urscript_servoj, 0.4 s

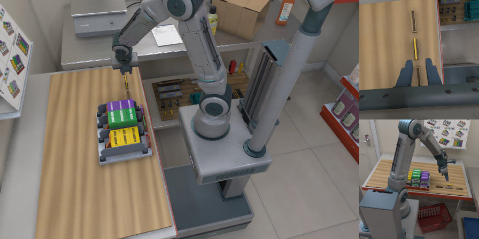R joints 25 17 -15 124 -29 29 75, 371 -330 126, -1 -38 -92, -100 -1 1, 24. Torso joints 531. Base. Camera 379 640 918, -18 -62 -77, -97 23 4
servoj([0.4323, 0.2918, -0.2615, 2.1585, -0.5010, 0.5096, 1.3039])
rq_move(200)
set_torso([0.531])
set_base([0.000, 0.000, 0.0000])

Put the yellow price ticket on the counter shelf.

servoj([0.3501, 0.4364, -0.3955, 2.1504, -0.6674, 0.3385, 1.4776])
set_base([0.000, 0.000, -0.0001])
